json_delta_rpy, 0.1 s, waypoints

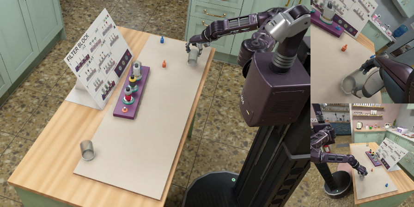R 161 -558 86, 0 0 -100, 74 -67 0, 44, tips 13 10 105, 20 67 105, 5 67 105, -8 34 54, -18 33 49. Base. Camera 562 749 1168, -11 -67 -74, -99 13 4

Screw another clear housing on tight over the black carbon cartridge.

{"arm": {"position": {"x": 21.1, "y": 7.4, "z": 20.0}, "rotation": {"roll": 0.1, "pitch": 0.0, "yaw": -0.1}, "grip": 0.36, "thumb": {"thumb_x": 0.9, "thumb_y": 13.0, "thumb_z": -1.5}, "index": {"index_x": -1.0, "index_y": -7.5, "index_z": -1.0}, "middle": {"middle_x": 0.0, "middle_y": -5.6, "middle_z": -1.4}, "ring": {"ring_x": 0.0, "ring_y": 0.0, "ring_z": -2.7}, "little": {"little_x": 0.0, "little_y": 0.0, "little_z": -2.3}}, "base": {"forward": 0.1, "left": -0.1, "turn_left": 0.0}}
